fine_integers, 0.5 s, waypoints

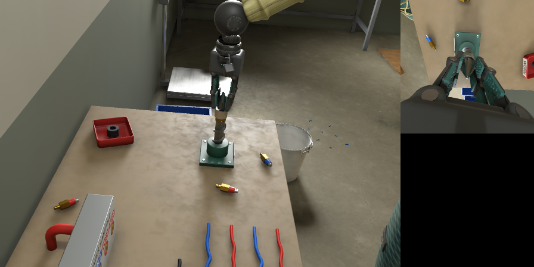R 666 -216 187, 0 0 -100, 100 8 0, 25. Camera 383 778 751, 27 -79 -55, -93 -36 7
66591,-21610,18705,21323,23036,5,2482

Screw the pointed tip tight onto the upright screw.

66594,-21553,18678,21313,23052,9,4601
